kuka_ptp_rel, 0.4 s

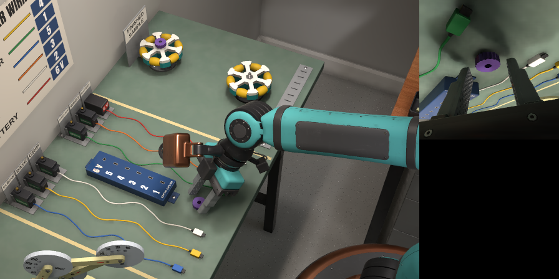R joints -14 -21 130 30 53 -63, 465 189 27, 24 47 -85, -89 46 0, 44. Camera -41 738 1164, 41 -47 -78, -78 -63 -2

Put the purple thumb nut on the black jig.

PTP_REL {A1 -0.02, A2 0.08, A3 0.32, A4 0.15, A5 -0.37, A6 -0.24}
